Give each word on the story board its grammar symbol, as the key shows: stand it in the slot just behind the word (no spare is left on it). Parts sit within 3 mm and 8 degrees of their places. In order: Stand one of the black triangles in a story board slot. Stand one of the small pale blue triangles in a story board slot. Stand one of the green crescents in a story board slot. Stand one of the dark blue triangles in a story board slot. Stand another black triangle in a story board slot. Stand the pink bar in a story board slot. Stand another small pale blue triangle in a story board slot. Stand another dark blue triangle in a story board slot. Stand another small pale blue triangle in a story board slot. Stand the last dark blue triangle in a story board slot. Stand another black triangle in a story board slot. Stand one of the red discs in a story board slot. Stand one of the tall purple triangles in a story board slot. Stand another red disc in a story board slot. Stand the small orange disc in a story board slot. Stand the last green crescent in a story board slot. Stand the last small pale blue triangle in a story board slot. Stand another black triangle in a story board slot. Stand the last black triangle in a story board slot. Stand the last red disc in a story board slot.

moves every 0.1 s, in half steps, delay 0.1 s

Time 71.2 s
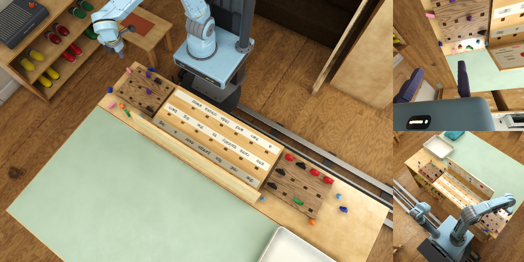C569 R407764439500600500582500443072e474690480

hold
R500506500
R500520500e500518500
R500536500e500536500
R500546500e500544500
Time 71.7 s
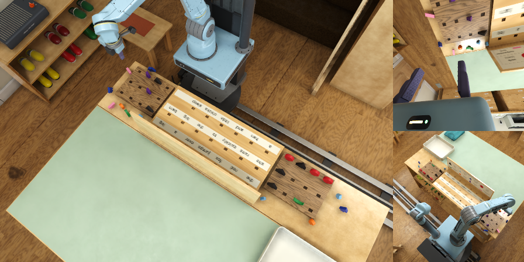C569 R406767439500600500582500443072e474691480

R500546500e498542499
R500542500e500542500
R500528500e503538503
hold
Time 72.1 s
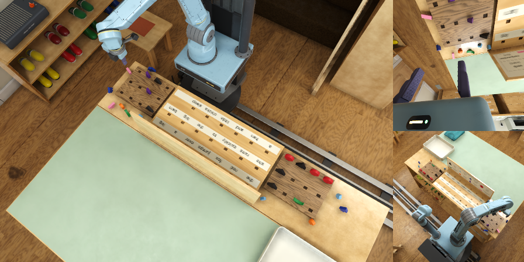C569 R406777439500600500582500443072e474703480

hold
hold
hold
hold
R507522485500522500460
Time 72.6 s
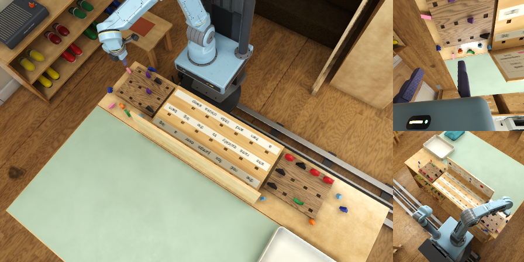C569 R406777439500600500582500443072e474703480

R516546472500546500460
R522560458500560500460
R523562457500566500461
R524566455500570500500
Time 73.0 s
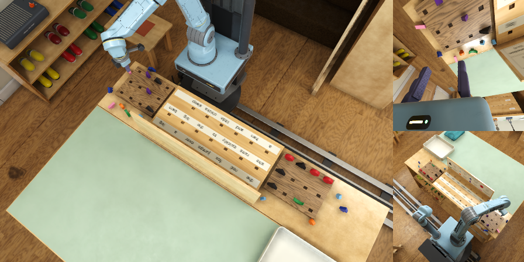C569 R410786432500600500558500419042e472705474

R524568455500570500500
R524566455500570500500
R523566454500570500500
R524566455500570500500
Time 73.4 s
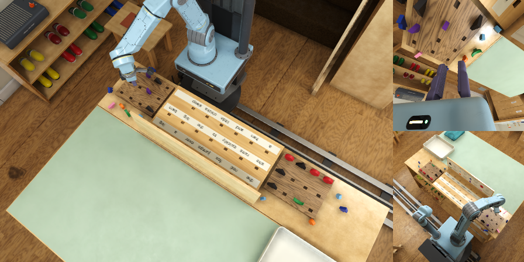C569 R415801422500600500509500400023e471709463

R524566455500570500500
R524566455500570500500
R523566457500568500500
R514558470500548500500
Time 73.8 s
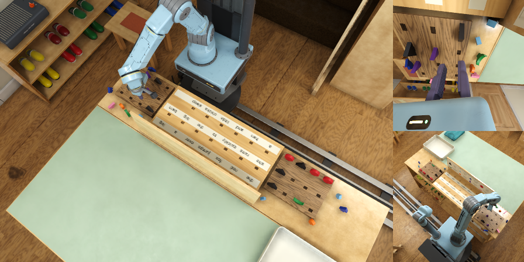C569 R420816412500600500458500409023e472715449

R508546484500526500500
R502526494
hold
R500500500
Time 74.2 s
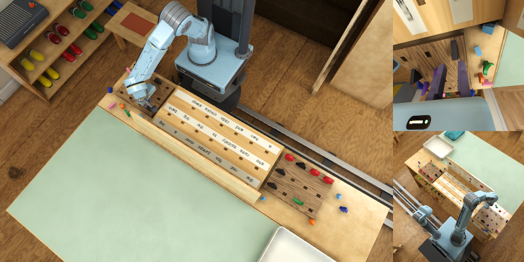C569 R422824409500600501443501418023e472718444

hold
R500504500
R500518500
R501534498
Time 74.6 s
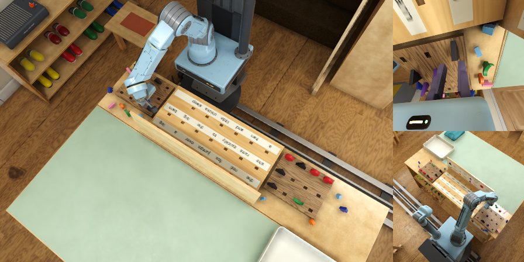C569 R422825409500600500443500418023e471719443

R501540498
R502538501
R500528503
R502514504
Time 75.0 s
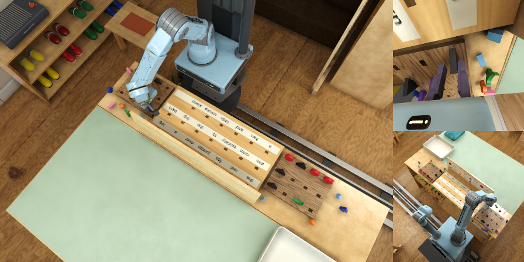C569 R422833409500600500443501418023e469721439

R502506504
hold
hold
R500500500500500500477
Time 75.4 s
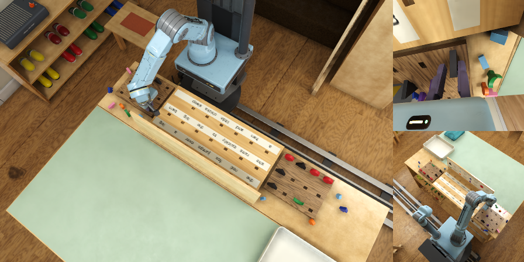C569 R422834409500600500443500418023e468722439

hold
hold
hold
hold
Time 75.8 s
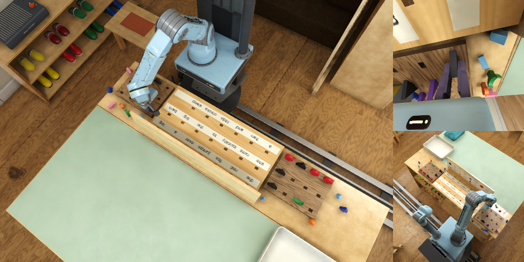C569 R422834409500600500443500418012e468722439

hold
R501496498
R503474497
R506452490499500502500
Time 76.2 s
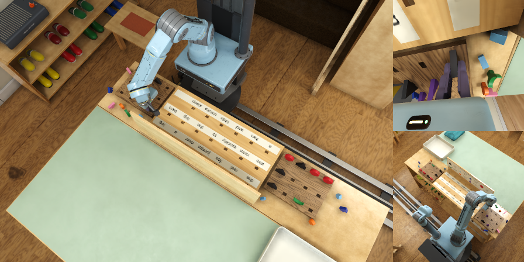C569 R422833409500600500443500418011e469722439

R525452458495500503500
R543468427491500505500
R553482411488500508500
R553488411488500508500
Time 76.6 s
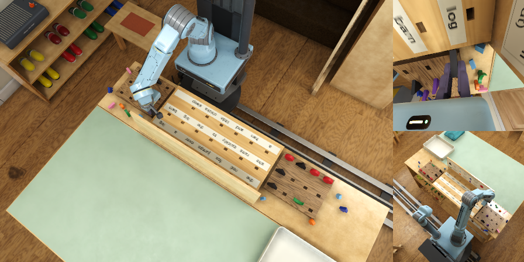C569 R430824396496600494443493418011e478719440

R540506434492500506500
R522520464495500503500
R507518485
hold
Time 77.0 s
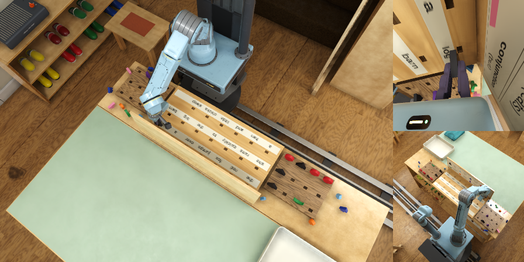C569 R436826386493599490444488418011e482721436

R500500500
hold
hold
R498504499
R497508495
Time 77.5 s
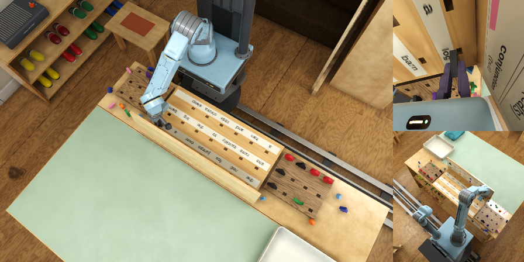C569 R436826386493599490444488418011e482722436

R495510493
R497508495
R497508495
R495508493501500498500
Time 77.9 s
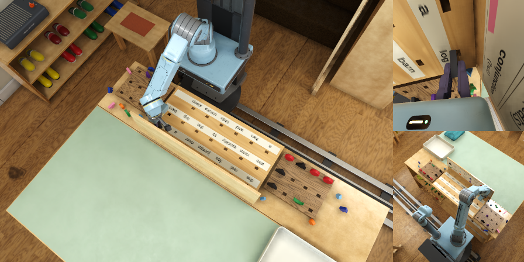C569 R435828385493599490443488418011e481723434

R497508495
R498508499
R500510500
R500512500
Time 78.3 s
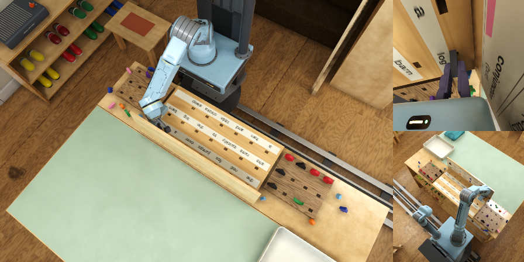C569 R435830384494599491443489418011e480725432

R500512500
R500510500
R500512500
R500512500
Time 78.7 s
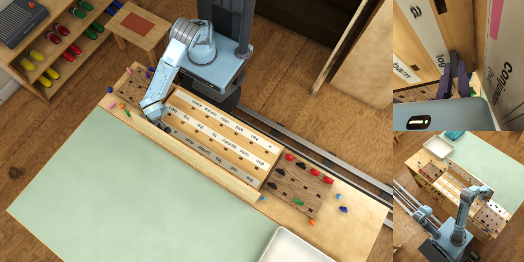C569 R434832384494599490443488418011e479725432

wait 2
R502504501
hold
R500500500
hold
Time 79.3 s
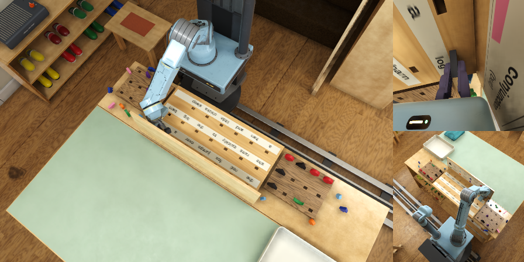C569 R434833384494599490443488418011e479726431

hold
hold
R500500500500500500511
hold
hold
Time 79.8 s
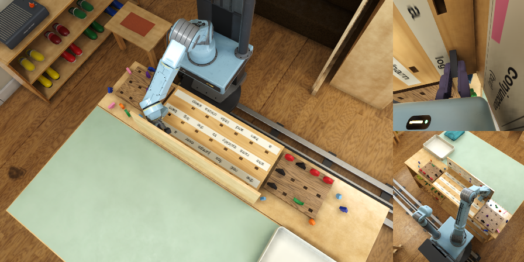C569 R434833384494599491443489418014e479726431

hold
hold
R500500500
R500496500
R500476500
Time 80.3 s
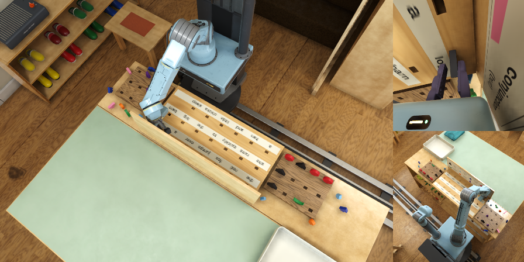C569 R434833384494599491443489418022e479726431

R500450500
R496442523501492498500
R489450554504484493500
R467482574504474485500
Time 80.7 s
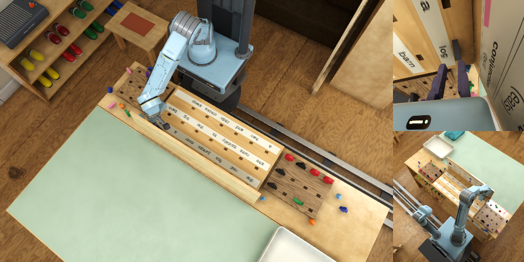C569 R434824387495599491447490416022e480722436

R446520577504466483500
R420536555504464480500
R407526521504466480500
R421526501502474486500
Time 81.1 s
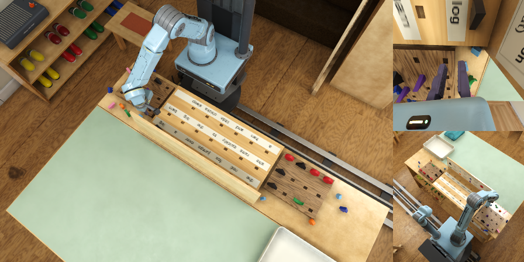C569 R420826401510599495468498405022e466720442

R453528497499486492500
R481520495500494497500
R493510496
R500500500500500500500
